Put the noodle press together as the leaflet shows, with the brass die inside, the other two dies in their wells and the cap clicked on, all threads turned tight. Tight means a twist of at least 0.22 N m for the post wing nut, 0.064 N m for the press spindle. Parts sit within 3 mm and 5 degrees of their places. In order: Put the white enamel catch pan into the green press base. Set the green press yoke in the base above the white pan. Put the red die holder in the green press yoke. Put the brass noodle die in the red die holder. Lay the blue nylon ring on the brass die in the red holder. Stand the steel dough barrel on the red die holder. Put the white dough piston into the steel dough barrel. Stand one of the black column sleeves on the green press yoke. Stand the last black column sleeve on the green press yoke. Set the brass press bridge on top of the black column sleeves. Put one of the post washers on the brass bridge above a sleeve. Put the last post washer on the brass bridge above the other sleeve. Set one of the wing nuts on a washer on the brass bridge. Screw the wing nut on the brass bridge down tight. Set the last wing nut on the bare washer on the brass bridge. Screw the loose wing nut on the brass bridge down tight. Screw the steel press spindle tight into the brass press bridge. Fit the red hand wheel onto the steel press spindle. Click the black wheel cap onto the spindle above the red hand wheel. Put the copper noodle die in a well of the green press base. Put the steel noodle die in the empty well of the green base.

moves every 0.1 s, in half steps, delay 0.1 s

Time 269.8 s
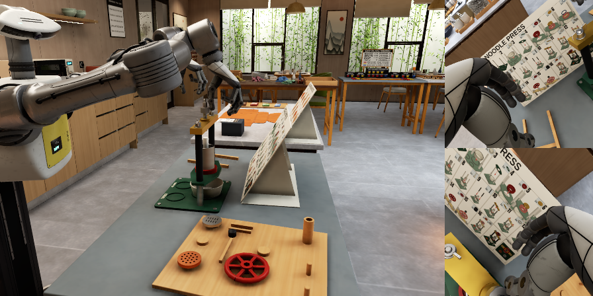C517 R499547509474597499596526506042t514525633i526583635m506583635r489543571e463510423 L470540583500600500402500522049t513482634i525417636m507416635r489457571e382516643

R471500492t499494501
R472502502t499491501
R473502514t498490501
R476502530t498490500
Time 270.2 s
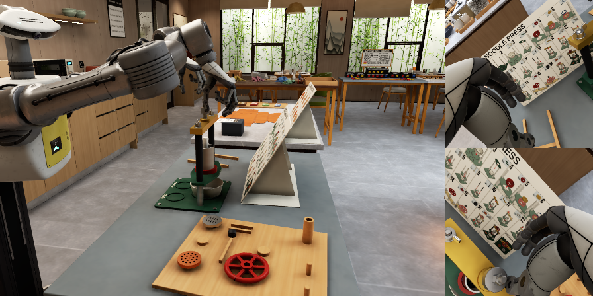C517 R493547508474597499596526506049t513518634i526583635m506583635r489543571e462510421 L470541584500600500402500522049t513482634i525417636m507416635r489457571e381516643

R487500537t499495500
R498500536t500501500
R510502525e502494532
R517502517t501505500e502498526
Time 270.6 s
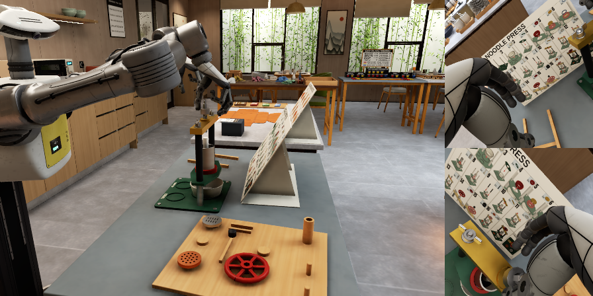C517 R492548516474597498596526506055t512512634i526583635m506583635r489543571e463509428 L469541585500600500402500522049t513482634i525417636m507416635r489457571e381516643

R522500504t501506500
R528500494t501508499
R527502480t502510499
R522502464t502510499
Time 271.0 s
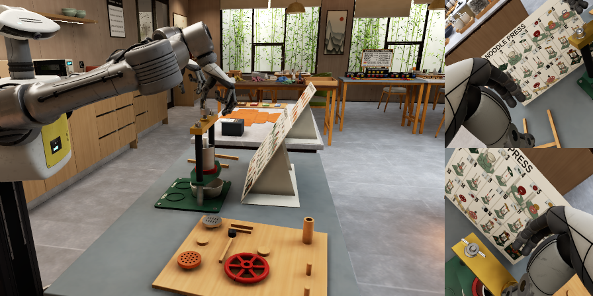C517 R497548518474597499596526506053t513514634i526583635m506583635r489543571e463510430 L469541585500600500402500522049t513482634i525417636m507416635r489457571e381516643

R513504451t501506500
R499504452
R484502465t499496501
R475500482t499494501
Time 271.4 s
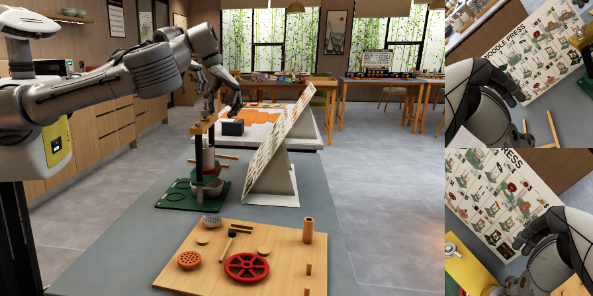C517 R499549509474597499596526505042t514525633i526583635m506583635r489543571e463511422 L470540583500600500402500522049t513482634i525417636m507416635r489457571e382516643

R472500494t499494501
R470500504t499493501
R473500514t499492500
R478500528t499493500
